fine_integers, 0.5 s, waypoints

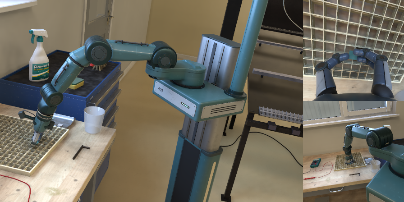R 604 -199 20, 17 -22 -96, -53 -84 9, 11, tips 0 -16 109, 10 6 109, -10 13 110. Camera 983 936 738, -58 -72 -38, -81 57 15
60417,-19864,1998,28465,-8095,3432,1077,0,-1596,10852,967,564,10855,-967,1279,10951

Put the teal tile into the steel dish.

60395,-19914,3644,28463,-8095,3429,0,0,-1217,10677,967,461,10825,-967,806,10792
